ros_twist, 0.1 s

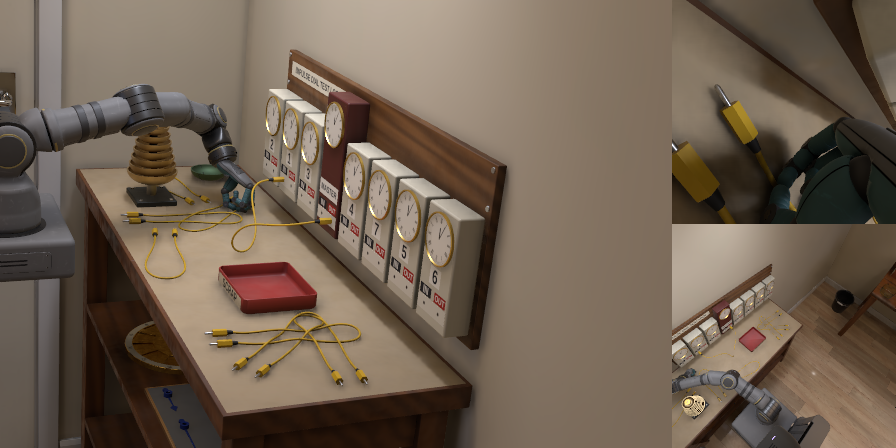R 563 141 -3, -22 -21 -95, 66 -75 1, 0, tips 15 33 89, 16 45 89, 5 37 55. Base. Camera -143 -1950 760, 39 86 -33, 92 -38 9

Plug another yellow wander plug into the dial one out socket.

twist: {linear: {x: 0.000, y: 0.000, z: 0.000}, angular: {x: 0.00, y: 0.00, z: 0.00}}
gripper: {position: 0.000}
thumb: {thumb_x: 0.000, thumb_y: 0.000, thumb_z: 0.000}
index: {index_x: 0.004, index_y: -0.017, index_z: -0.004}
middle: {middle_x: 0.000, middle_y: 0.011, middle_z: -0.009}
cmd_vel: {linear: {x: 0.000, y: 0.000}, angular: {z: 0.00}}
